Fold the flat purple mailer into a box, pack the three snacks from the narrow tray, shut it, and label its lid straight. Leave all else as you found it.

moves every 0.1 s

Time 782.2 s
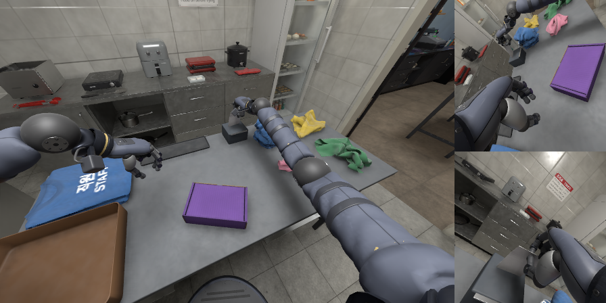C544 R510601428482588543465453581000t519540605i521551608m506545563r490543556l478541551e558584315 L439591322500600500435500424028t515475624i523431625m506432626r490460566l478461560e364555252

R496473495495498498500
R494474484496496498500t500506497i498492495
R491484470498492499500
R487495459499488499500
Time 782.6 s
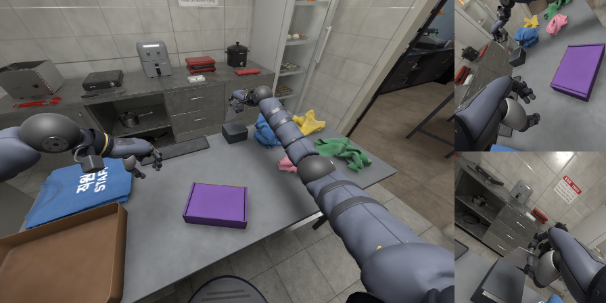C544 R507593419480591537456458580000t518540606i521551608m506545563r490543556l478541551e560583315 L440591322500600500435500424028t515475624i523431625m506432626r490460566l478461560e364555252

R486500454499487499500
R486500454499487500500
R485501454499487500500
R485501454499486500500
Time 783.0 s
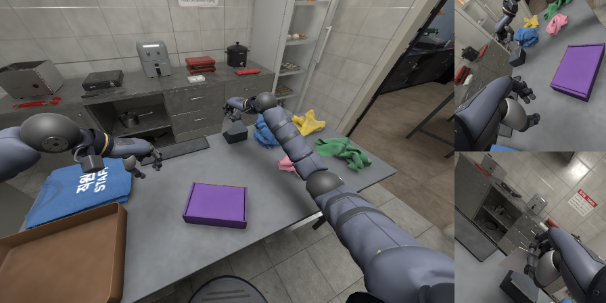C544 R500593398475591532441459570000t517540606i521551608m506545563r490543556l478541551e569593309 L439591322500600500435500424028t515475624i523431625m506432626r490460566l478461560e364555252

R485501453499486500500
R485500454499486500500t503507497i500493495
R485500454499486500500
R485500454499486499500
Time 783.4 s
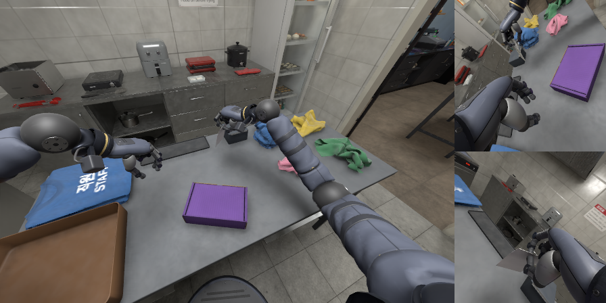C544 R494593377469592526428460556000t519540606i523551608m506545563r490543556l478541551e574599305 L439591322500600500435500424028t515475624i523431625m506432626r490460566l478461560e364555252

R484501454499486499500i499492494
R485500454499486500500
R485501454499486500500
R485500454499486500500t503507497i502493496
